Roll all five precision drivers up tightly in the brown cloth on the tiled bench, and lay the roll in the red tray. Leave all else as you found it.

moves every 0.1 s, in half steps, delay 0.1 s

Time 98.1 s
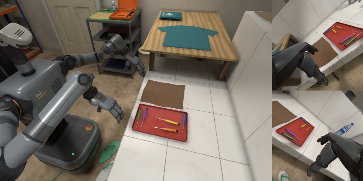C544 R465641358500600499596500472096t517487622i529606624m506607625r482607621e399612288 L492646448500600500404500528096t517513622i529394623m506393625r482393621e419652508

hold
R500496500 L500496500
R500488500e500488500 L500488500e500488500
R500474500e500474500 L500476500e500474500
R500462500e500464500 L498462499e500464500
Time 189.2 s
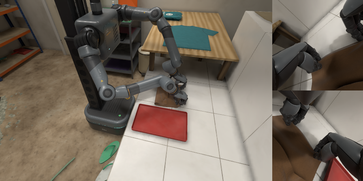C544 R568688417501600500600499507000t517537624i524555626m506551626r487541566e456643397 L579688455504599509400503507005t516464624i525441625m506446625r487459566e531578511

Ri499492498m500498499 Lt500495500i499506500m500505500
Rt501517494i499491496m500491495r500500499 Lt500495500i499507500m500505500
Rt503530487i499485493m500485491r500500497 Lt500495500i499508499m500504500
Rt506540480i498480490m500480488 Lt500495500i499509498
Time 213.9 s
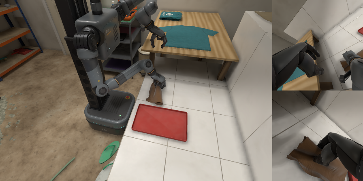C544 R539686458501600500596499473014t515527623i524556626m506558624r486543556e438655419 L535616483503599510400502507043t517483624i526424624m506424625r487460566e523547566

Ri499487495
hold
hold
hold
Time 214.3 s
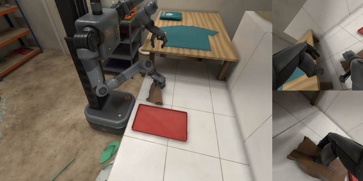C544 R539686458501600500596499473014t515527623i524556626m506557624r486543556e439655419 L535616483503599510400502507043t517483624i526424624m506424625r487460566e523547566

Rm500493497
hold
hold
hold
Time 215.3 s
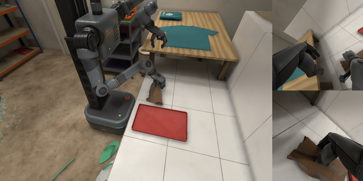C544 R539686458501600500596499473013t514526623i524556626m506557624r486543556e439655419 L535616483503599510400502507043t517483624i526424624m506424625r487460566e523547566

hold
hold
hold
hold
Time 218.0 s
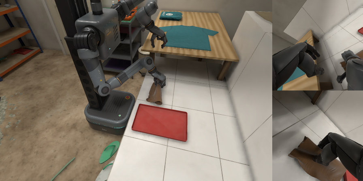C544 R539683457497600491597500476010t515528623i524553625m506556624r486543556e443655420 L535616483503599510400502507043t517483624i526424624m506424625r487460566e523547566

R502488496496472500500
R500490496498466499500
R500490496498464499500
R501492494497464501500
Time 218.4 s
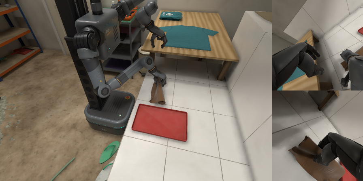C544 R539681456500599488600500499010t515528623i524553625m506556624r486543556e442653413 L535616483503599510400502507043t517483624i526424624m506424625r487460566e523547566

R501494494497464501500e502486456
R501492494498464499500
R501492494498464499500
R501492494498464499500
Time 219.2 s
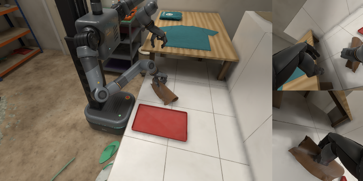C544 R540678454508599485586500551010t515528623i524553625m506556624r486543556e444646396 L535616483503599510400502507043t517483624i526424624m506424625r487460566e523547566

R496492478498464499500
R493496465500464500500
R491496457501464498500
R488496453499464497500
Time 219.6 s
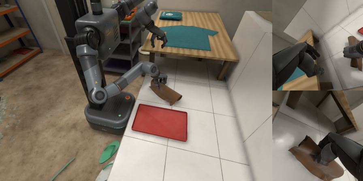C544 R539677447513598487569500572010t515528623i524553625m506556624r486543556e443639386 L535616483503599510400502507043t517483624i526424624m506424625r487460566e523547566

R487496451498464499500
R489496452498464499500
R489496452500464500500
R489496452500464500500
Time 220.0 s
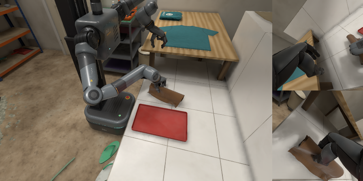C544 R536677437517598490548501588010t515528623i524553625m506556624r486543556e442628376 L535616483503599510400502507043t517483624i526424624m506424625r487460566e523547566

R490496454499464497500
R491496461499470497500
R493496470500476500500
R495498484
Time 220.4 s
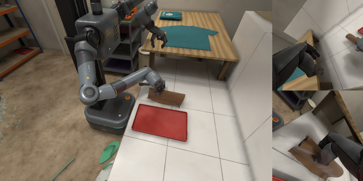C544 R535677429519598494527500596010t516528623i524553625m506556624r486543556e441621371 L535616483503599510400502507043t517483624i526424624m506424625r487460566e523547566

R500498496500496500500
R500498500
hold
hold
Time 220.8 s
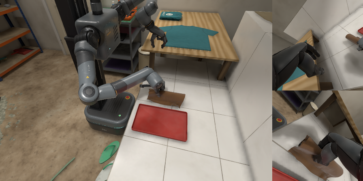C544 R535676428519598495525500597010t516528623i524553625m506556624r486543556e441621371 L535616483503599510400502507043t517483624i526424624m506424625r487460566e523547566

hold
hold
hold
hold
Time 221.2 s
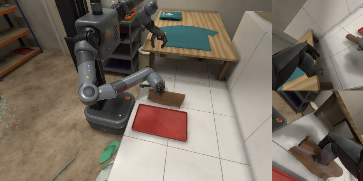C544 R535677428519598495525500597010t515528623i524553625m506556624r486543556e441621371 L535616483503599510400502507043t517483624i526424624m506424625r487460566e523547566

hold
hold
R493498478498502495500
R484496456497504492500
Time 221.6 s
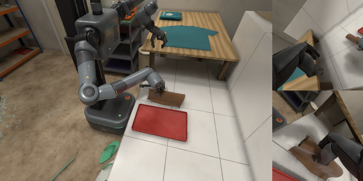C544 R534676426521598494526500597010t515528623i524552625m506556624r486543556e440620370 L535616483503599510400502507043t517483624i526424624m506424625r487460566e523547566

R481494445497504492500
R482494443497504492500
R484496444498504495500
R485498443499504497500
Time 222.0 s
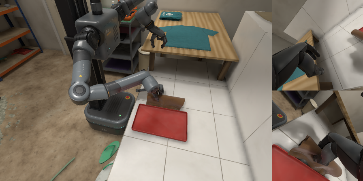C544 R531676414526596492529500596010t516528623i524553625m506556624r486543556e431615367 L535616483503599510400502507043t517483624i526424624m506424625r487460566e523547566

R485498443
R485500443500504500500
R485502443501506503500e484474492
R486508443501506507500
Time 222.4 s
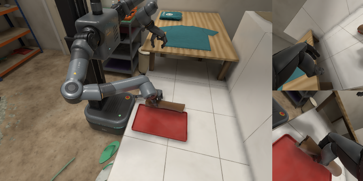C544 R528676402525597492532500595010t516528623i524552625m506556624r486543556e426609365 L535616483503599510400502507043t517483624i526424624m506424625r487460566e523547566

R487514446503504511500
R486520448504504513500
R488522449505504516500
R490522454505502516500
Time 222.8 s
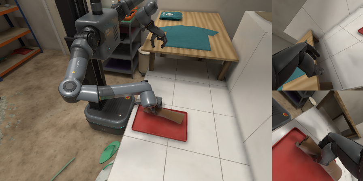C544 R525681389513599495535500594010t516528623i524553625m506556624r486543556e427609365 L535616483503599510400502507043t517483624i526424624m506424625r487460566e523547566

R492516462504500513500
R494512472505500512500
R496508478504502509500
R495508479503502508500
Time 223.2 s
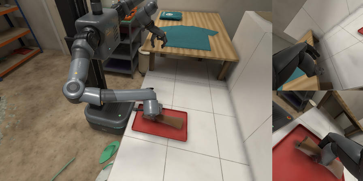C544 R523683384506600498535500594010t516528623i524553625m506556624r486543556e431611365 L535616483503599510400502507043t517483624i526424624m506424625r487460566e523547566

R497504485502500505500
hold
hold
hold
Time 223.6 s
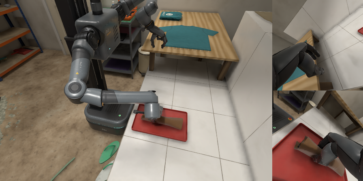C544 R523684382504600499535500594010t516528623i524553625m506556624r486543556e432611365 L535616483503599510400502507043t517483624i526424624m506424625r487460566e523547566

hold
R500502500m500493497
R500504500t502507499i500502500m500503500r500499502
R500504500t501488501i502525502m500522502r500499505
Rt501474501i503533501m500530501r500498509
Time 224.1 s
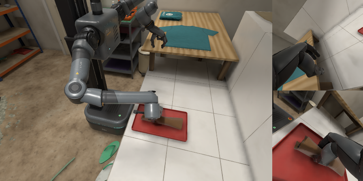C544 R523685382504600499535500594016t517528623i525559626m506563625r487542558e432611366 L535616483503599510400502507043t517483624i526424624m506424625r487460566e523547566

R499502502t500471500i503533498r500499508
Rt500482499m500518498
Ri501509498r500500502
R500498500
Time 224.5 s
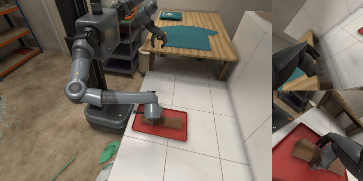C544 R523685382504600499535500594074t517501624i528591625m506591625r487541566e432611366 L535616483503599510400502507043t517483624i526424624m506424625r487460566e523547566

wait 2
R500498500
hold
R500496500
R500494500
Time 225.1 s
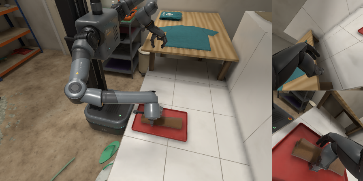C544 R523684382504600499535500594076t517500623i528592625m506593624r487541566e432611365 L535616483503599510400502507043t517483624i526424624m506424625r487460566e523547566

R500486500
R500476500
R500468500
R500468500
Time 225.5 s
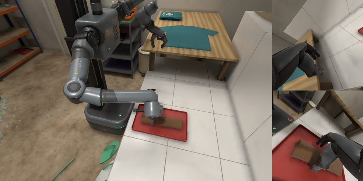C544 R523680382504600499535500594076t517500623i528592625m506593624r487541566e431609365 L535616483503599510400502507043t517483624i526424624m506424625r487460566e523547566

R499468502
R497468501
R496468498500502500500
R493464496501506503500e488472492
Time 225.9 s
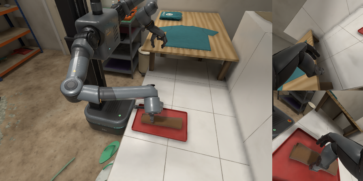C544 R522673382504600499536500593076t517501623i528592625m506593624r487541566e429606364 L535616483503599510400502507043t517483624i526424624m506424625r487460566e523547566

R481448493501512503500e474452489
R471434490501518503500
R463426488501524503500
R462426487503524504500
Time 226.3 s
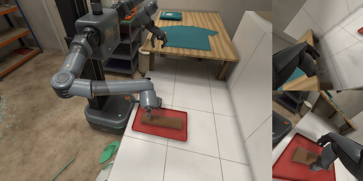C544 R517660379502600498548501588076t517501623i528592625m506593624r487541566e422593362 L535616483503599510400502507043t517483624i526424624m506424625r487460566e523547566

R465434489503520504500
R475448492503516504500
R486472497502510501500
hold
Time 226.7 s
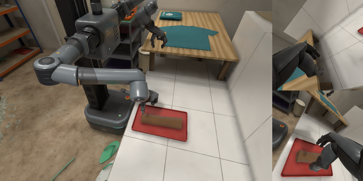C544 R511649377500600500558500581076t517501623i528592625m506593624r487541566e415578363 L535616483503599510400502507043t517483624i526424624m506424625r487460566e523547566

R498500499
hold
hold
hold
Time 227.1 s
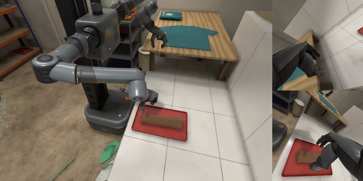C544 R511649377500600500558500581076t517501623i528592625m506593624r487541566e415578363 L535616483503599510400502507043t517483624i526424624m506424625r487460566e523547566

hold
hold
hold
hold
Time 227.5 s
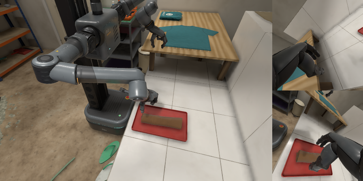C544 R511649377500600500558500581076t517501623i528592625m506593624r487541566e415578363 L535616483503599510400502507043t517483624i526424624m506424625r487460566e523547566

hold
hold
hold
hold
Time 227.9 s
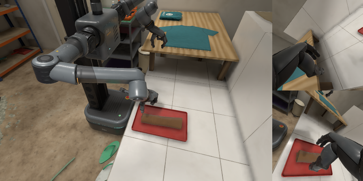C544 R511649377500600500558500581076t517501623i528592625m506593624r487541566e415578363 L535616483503599510400502507043t517483624i526424624m506424625r487460566e523547566

done
